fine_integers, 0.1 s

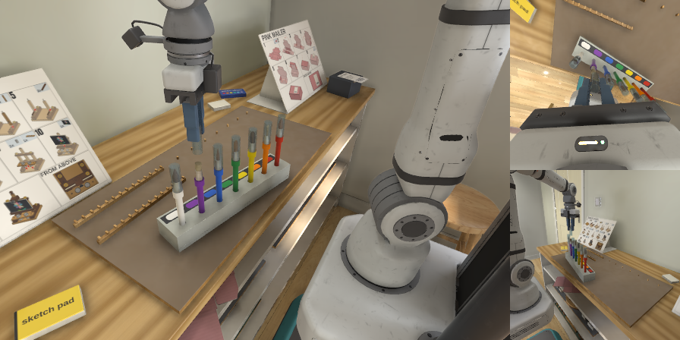R 420 152 247, 0 0 -100, 38 -92 0, 18. Base. Camera 111 499 502, 38 -71 -59, -86 -50 5
41983,15183,24659,30785,6128,-26,1787,0,0,0

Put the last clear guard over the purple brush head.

41745,15595,24270,30827,6174,-40,1503,10,3,0
